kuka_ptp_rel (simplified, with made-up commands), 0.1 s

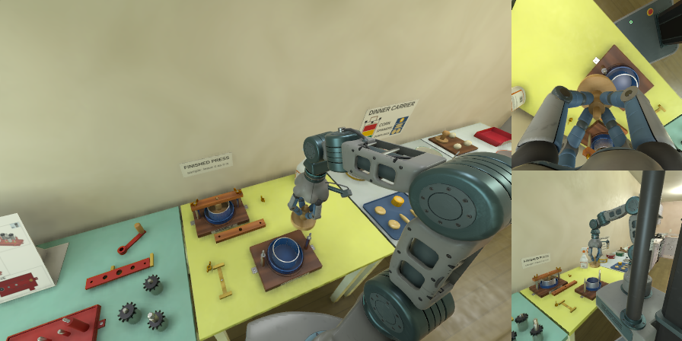R joints 50 -77 3 115 1 62 -84, 457 15 948, 1 -1 -100, -34 94 -1, 22, tips 0 -21 156, 21 0 157, 0 21 157, -20 0 157. Torso joints 542. Base. Camera 23 166 1520, 74 3 -68, 4 -100 0

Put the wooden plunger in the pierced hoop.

PTP_REL {A1 -0.92, A2 -2.78, A3 -1.17, A4 2.95, A5 0.10, A6 -1.80, A7 2.83}
GRIP(7.6)
